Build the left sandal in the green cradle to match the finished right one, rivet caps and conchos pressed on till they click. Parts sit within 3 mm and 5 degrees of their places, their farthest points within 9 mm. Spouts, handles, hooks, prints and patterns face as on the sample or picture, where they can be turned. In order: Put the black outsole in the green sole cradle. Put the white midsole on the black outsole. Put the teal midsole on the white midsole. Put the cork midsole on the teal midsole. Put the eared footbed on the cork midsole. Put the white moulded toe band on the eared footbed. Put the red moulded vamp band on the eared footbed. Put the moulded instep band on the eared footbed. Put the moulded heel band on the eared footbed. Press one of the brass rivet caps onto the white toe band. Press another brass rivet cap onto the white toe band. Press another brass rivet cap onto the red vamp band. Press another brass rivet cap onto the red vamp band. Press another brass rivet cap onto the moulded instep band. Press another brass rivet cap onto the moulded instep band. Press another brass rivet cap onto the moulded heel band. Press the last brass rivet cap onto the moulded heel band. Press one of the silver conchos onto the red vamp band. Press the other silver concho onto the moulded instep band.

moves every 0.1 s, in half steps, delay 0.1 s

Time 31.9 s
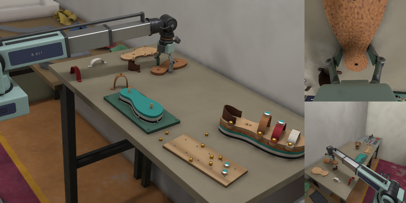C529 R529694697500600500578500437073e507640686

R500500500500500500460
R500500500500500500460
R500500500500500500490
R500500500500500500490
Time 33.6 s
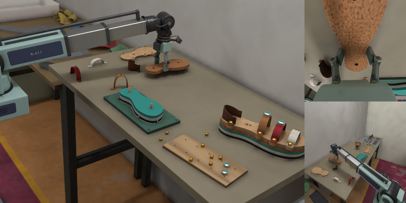C529 R524686681500600500555500416062e502634674

R463468378500564500500
R461468378500564500500
R461470380500564500500
R461472380498562500500
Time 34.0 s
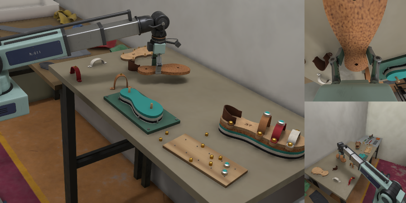C529 R517680660500600500520500402062e495629655

R463472380498562500500
R461472378498564500500
R461474378500564500500
R461476378500564500500
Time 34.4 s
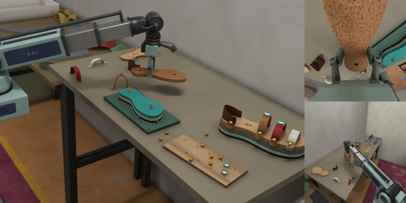C529 R511676642500600500487500401062e487625637

R461478378500564502500
R461480380498564502500
R463484380498562500500
R463490384498560500500
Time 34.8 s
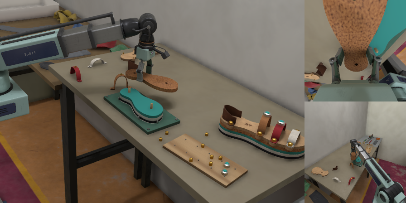C529 R504672619500600500447500415062e481622619

R467500396500554500500
R473510416500544500500
R481518444498530500500
R490522468498516500500
